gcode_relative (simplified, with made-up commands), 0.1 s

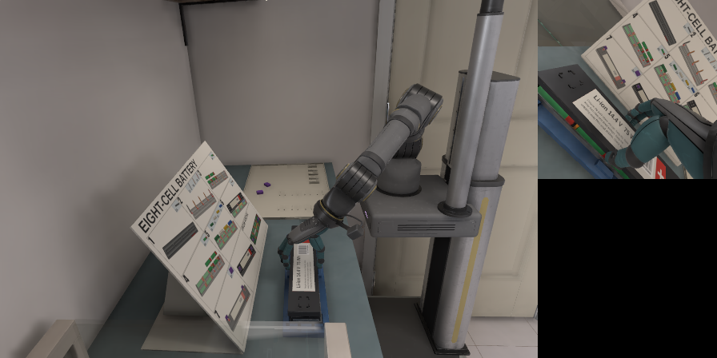R 375 458 914, -1 -3 -100, 100 0 -1, 53, tips 14 7 105, 18 72 105, 4 73 105. Base. Camera 373 1068 1389, 10 -91 -41, -100 -8 -6

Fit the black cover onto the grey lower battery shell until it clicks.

G91 G1 X-0.2 Y-0.2 Z-2.1 A-0.5 B0.4 C0.1 S38.3
